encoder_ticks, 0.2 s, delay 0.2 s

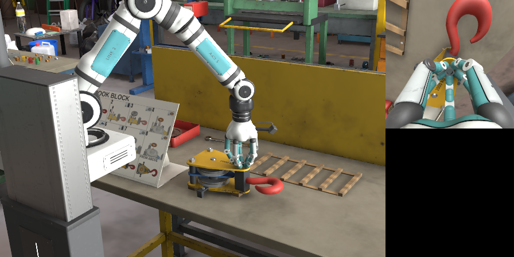R joints 41 29 112 0 39 168, 433 -320 115, 0 0 -100, -88 48 0, 17, tips 0 -17 147, 16 -6 147, 9 14 146, -10 13 146, -15 -5 146. Torso joints 697. Base. Camera -907 -1144 833, 74 57 -35, 59 -80 -4
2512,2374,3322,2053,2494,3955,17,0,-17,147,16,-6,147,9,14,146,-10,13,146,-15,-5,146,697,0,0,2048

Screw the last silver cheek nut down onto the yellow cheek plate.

2512,2371,3322,2052,2497,3944,25,0,-23,145,19,-4,144,13,16,144,-13,20,145,-22,-7,145,697,0,0,2048
